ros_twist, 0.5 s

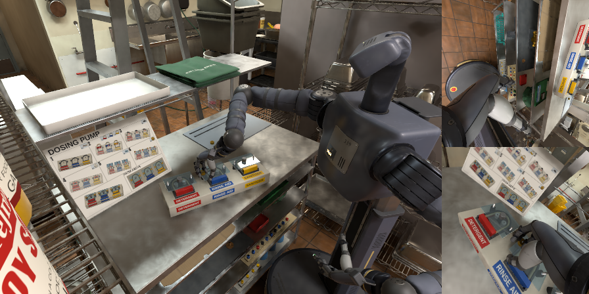R 539 -190 104, 10 10 -99, 70 -72 0, 36, tips 15 24 125, 24 69 126, 7 82 125, -11 62 119, -21 40 59. L 192 176 52, -13 -99 -5, -51 3 86, 96, tips 15 12 123, 21 -106 124, 4 -106 125, -13 -107 122, -28 -104 102. Base. Camera 609 601 771, -14 -82 -56, -98 18 -1

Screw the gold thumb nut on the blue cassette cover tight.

right_twist: {linear: {x: 0.008, y: 0.001, z: 0.000}, angular: {x: 0.00, y: 0.00, z: -0.22}}
right_gripper: {position: 0.033}
right_thumb: {thumb_x: 0.000, thumb_y: 0.000, thumb_z: 0.000}
right_index: {index_x: 0.000, index_y: 0.000, index_z: 0.000}
right_middle: {middle_x: 0.000, middle_y: 0.000, middle_z: 0.000}
right_ring: {ring_x: -0.007, ring_y: 0.000, ring_z: 0.000}
right_little: {little_x: 0.000, little_y: 0.000, little_z: 0.000}
left_twist: {linear: {x: 0.000, y: 0.000, z: 0.000}, angular: {x: 0.00, y: 0.00, z: 0.00}}
left_gripper: {position: 0.096}
left_thumb: {thumb_x: 0.000, thumb_y: 0.000, thumb_z: 0.000}
left_index: {index_x: 0.000, index_y: 0.000, index_z: 0.000}
left_middle: {middle_x: 0.000, middle_y: 0.000, middle_z: 0.000}
left_ring: {ring_x: 0.000, ring_y: 0.000, ring_z: 0.000}
left_little: {little_x: 0.000, little_y: 0.000, little_z: 0.000}
cmd_vel: {linear: {x: 0.000, y: 0.000}, angular: {z: 0.000}}
